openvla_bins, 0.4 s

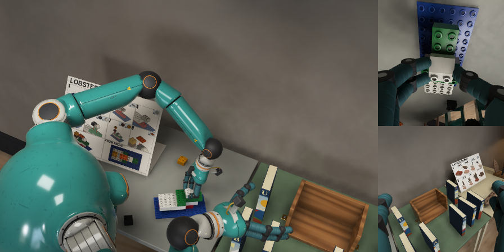R 186 200 1129, 85 -13 52, 46 65 -60, 126, tips 0 -75 146, 12 74 147, -12 74 147. L 3 238 1727, -31 69 65, 17 71 -68, 25, tips 0 22 144, 12 -20 146, -12 -21 146. Base. Camera 1439, 6 -73 -68

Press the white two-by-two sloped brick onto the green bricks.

128 128 128 128 128 128 255 128 128 128 128 128 128 128 128 128 127 133 133 132 128 129 21 128 128 128 128 128 128 128 128 128 128 128 128
